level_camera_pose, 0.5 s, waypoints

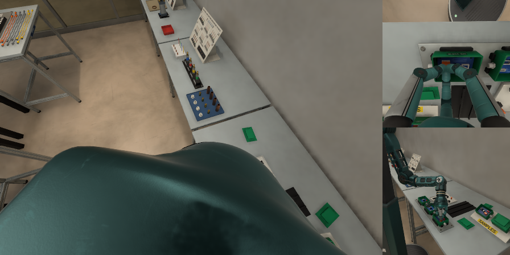R 330 796 -271, 0 100 0, 20 0 98, 0, tips 0 -8 152, 6 4 153, -7 4 153. Base. Camera 859, 0 90 43, 100 0 0
R582699182500600500520500598000t500500500i500500500m500500500 B500500500

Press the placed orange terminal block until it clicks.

R582704182t500513494i482490490m516491490
